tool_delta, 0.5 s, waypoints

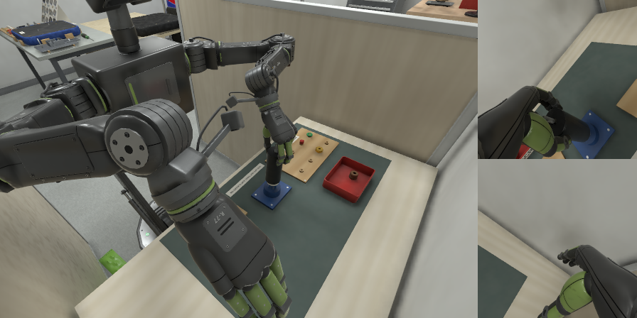R -2 335 131, 0 100 0, 77 0 -64, 96, tips 15 -12 123, 21 106 124, 4 106 125, -13 107 122, -28 104 102. L 94 468 516, 2 100 1, -51 1 86, 42, tips 16 -17 124, 23 -74 125, 6 -75 125, -11 -43 56, -22 -42 51. Base. Camera 645, -2 68 73, 100 3 0

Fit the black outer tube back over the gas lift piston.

R500500500500500500500 L494503467500500500498t499493499i500502500m500501499r501503509l501503508 B500500500
